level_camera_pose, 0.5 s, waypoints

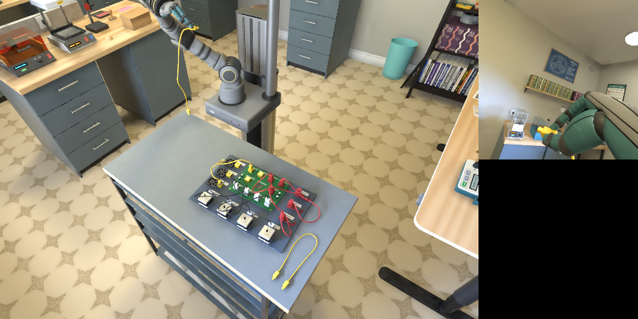R -170 367 913, 68 63 -38, 13 -61 -78, 1, tips 15 30 105, 13 49 106, 6 38 53. Base. Camera 1758, -4 73 68, 100 5 0
R457592478568563462513439422001t500500500i500500500m500500500 B500500500

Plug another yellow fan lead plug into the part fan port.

R457592478568563462513439422000t501511497i502489496m500500501
